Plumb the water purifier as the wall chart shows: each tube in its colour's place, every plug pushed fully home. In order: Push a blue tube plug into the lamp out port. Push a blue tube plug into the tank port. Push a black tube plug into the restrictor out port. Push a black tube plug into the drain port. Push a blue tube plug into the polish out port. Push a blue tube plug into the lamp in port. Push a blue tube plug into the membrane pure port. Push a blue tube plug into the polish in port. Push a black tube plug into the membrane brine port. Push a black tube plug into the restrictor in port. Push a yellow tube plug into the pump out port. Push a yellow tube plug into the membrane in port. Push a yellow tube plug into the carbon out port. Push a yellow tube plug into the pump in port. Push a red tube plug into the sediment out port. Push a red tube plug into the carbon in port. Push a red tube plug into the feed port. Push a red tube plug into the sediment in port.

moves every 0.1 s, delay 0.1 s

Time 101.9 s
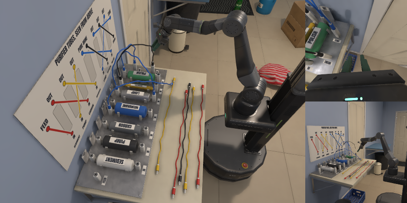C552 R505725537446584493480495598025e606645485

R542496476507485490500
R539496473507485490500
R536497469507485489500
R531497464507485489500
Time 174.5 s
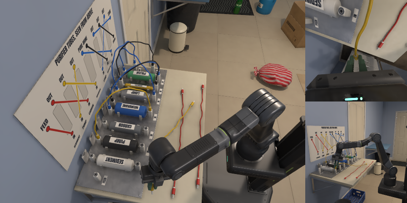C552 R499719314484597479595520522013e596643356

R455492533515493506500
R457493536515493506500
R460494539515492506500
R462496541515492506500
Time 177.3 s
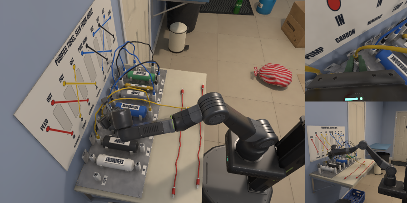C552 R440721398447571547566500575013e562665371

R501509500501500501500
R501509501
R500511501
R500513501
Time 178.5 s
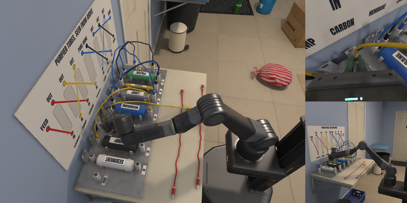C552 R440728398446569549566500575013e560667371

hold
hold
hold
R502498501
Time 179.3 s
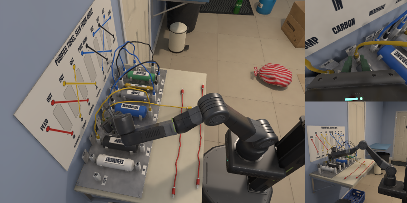C552 R442726395447570548566499575025e562665370

R527478468497492488500
R536484476497490485500
R546491491497490485500
R551498507496490484500
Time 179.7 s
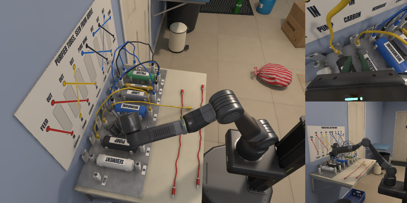C552 R456718384454580539556492582025e571657367

R551502517496490484500
R550505522496490484500
R550505523496490484500
R550505525497490484500
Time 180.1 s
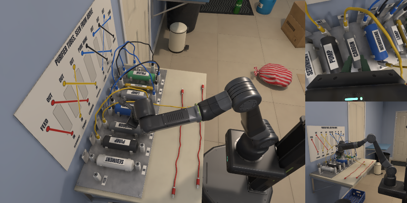C552 R478720391469591528540486591025e584646373

R550506525497490484500
R550506525496490484500
R550506526496490484500
R551505526497490484500
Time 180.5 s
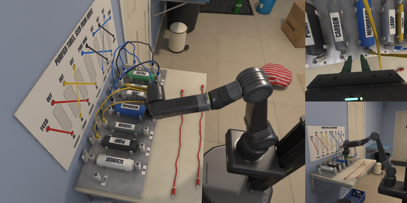C552 R499722402487597520521484596025e594640379

R551505526497490483500
R550504525497490483500
R549505526497490484500
R550504526497490484500
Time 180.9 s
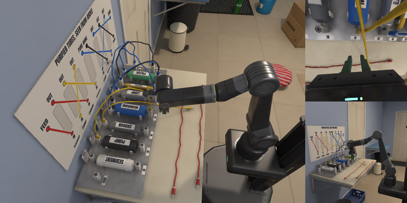C552 R521724412508599514502486599025e601637384

R551505526497490484500
R550507526497490484500
R549509525497491484500
R544513523497491485500
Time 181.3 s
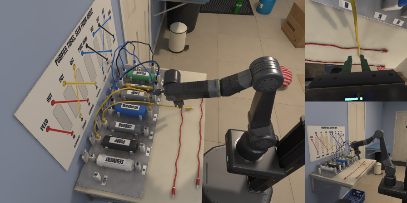C552 R542727423528595512484492598025e605636387

R537517520498492487500
R526519513499494490500
R515518507499496494500
R506511503
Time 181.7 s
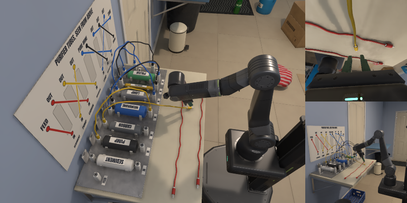C552 R556735430543590512473500596025e604636390

R502504501
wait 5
R501500499
hold
hold
hold
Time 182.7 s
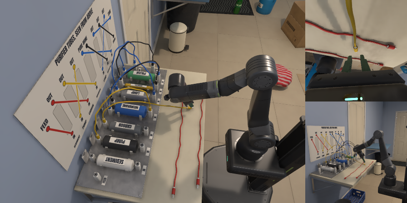C552 R557737431543589513472500596025e603637391

R501507499
R500515499500499500500
R500517500
R500513500
R501510500
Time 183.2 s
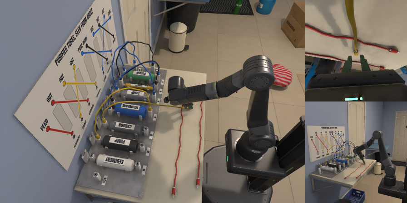C552 R556742431544589513471500596025e600638392

R501507499
R501504499
hold
hold
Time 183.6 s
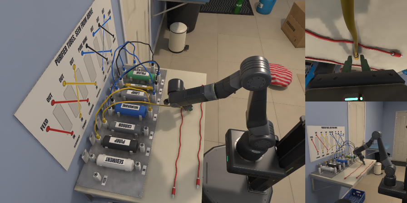C552 R556746430543589513471500596025e598639392

R501499500500500500475
hold
hold
hold
R500497500
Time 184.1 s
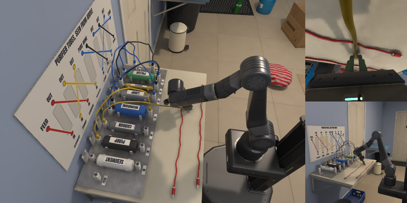C552 R557746430544589513471500596013e598639392

R499486499500500502500
R498474496500501504500
R493466489500503509500
R486464481499505514500
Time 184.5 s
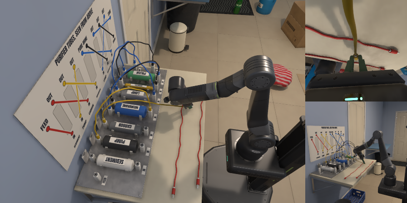C552 R556740430541590513472499596013e603637391

R480470472499505516500
R476479466499505517500
R473486462498506517500
R472490460498506518500
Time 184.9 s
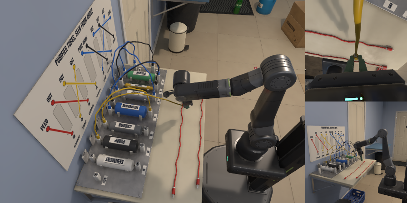C552 R547727419520597510480494598013e616633386

R471491460499506518500
R472490460499505517500
R471489460498505518500
R471489460498506518500
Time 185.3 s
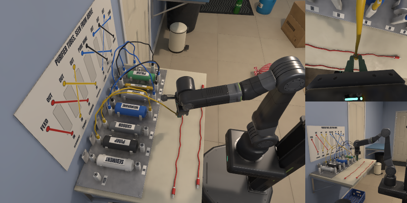C552 R535723401495600508490492599013e622631382

R472488461499506518500
R472489461499505518500
R471489461498505517500
R470488462498505517500
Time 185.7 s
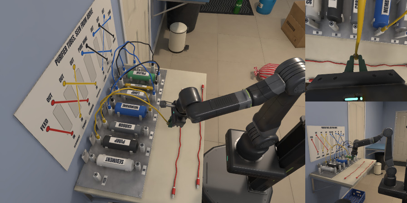C552 R522718384469595508501492600013e626631380

R468489463499505518500
R466492466499505518500
R464498475499505517500
R463504485499505516500
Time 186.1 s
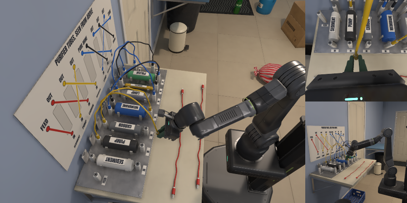C552 R508713368447584510511495599013e623631376

R467511495499504514500
R474516501499503511500
R483517504
R489514504500500502500
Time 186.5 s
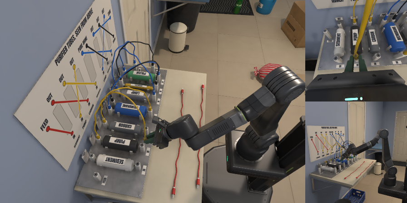C552 R493717364432572513518500598013e613634372

R494508503
hold
hold
R501500500
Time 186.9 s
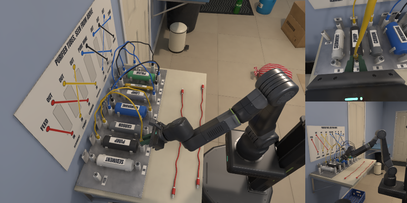C552 R490721365431571513518500598013e609635372

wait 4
R501499501
hold
R501499501
hold
hold
R500504502501500502500
R501508502501500503500
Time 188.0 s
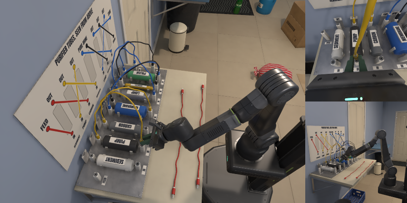C552 R490721365431571513518500598013e609635372

R501510501
R501511500500499501500
R500512500
R500514501
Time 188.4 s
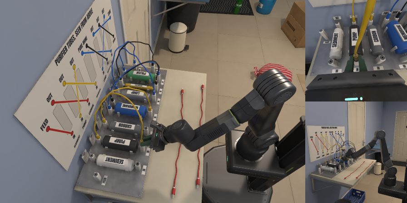C552 R490725365429569513518499598013e607636372

R499516502
R499516502
R499515502
hold
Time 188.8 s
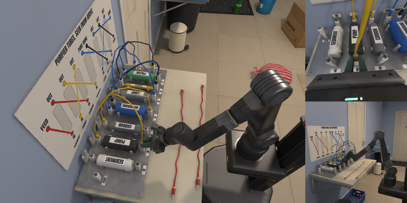C552 R490729365427567513517500598013e604637372

hold
R500506501
R501502501500501497511
R501501501
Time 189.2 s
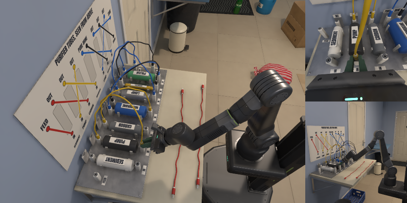C552 R490729365427567513517500598013e604637372

hold
hold
R503498500
R512490498
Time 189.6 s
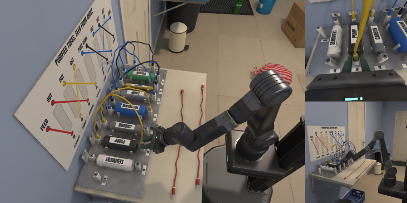C552 R490729365429569514518499598024e604637371

R521483497499500500500
R523482497496504497500
R521486498492507494500
R518490496489509492500
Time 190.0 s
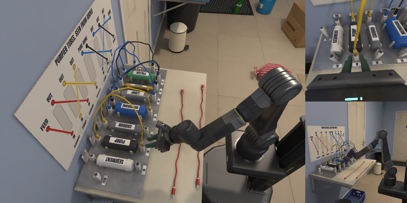C552 R497724364430570513521502598024e613634372

R517492496488510492500
R517493494488511492500
R517494492488511491500
R515497489487510491500
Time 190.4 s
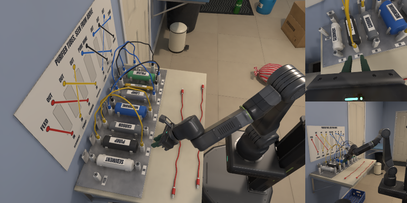C552 R505720362440580510536516592024e619632374

R513500486487510491500
R512502484488510491500
R511503483488510491500
R510503483488510492500
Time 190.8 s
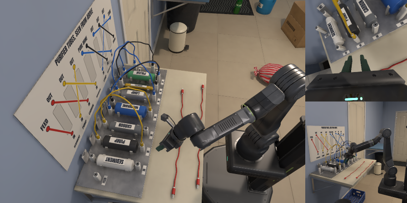C552 R511720356453588502552527581024e621632373

R508503483488510492500
R508504483488510491500
R508505483487511491500
R508504482487511492500
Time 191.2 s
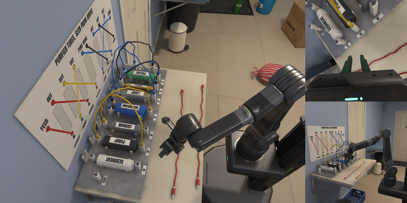C552 R514722348464593492568532566024e619632372

R508504483488510492500
R508503482488510492500
R508503482487510492500
R508503482487510492500
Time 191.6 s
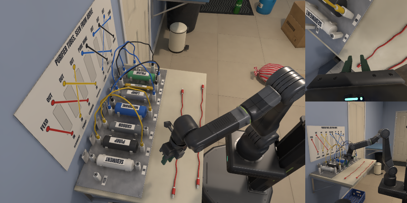C552 R517724340473594479581534547024e617633372

R507503483488510491500
R507503483488510491500
R507503483487510492500
R508503482487510492500
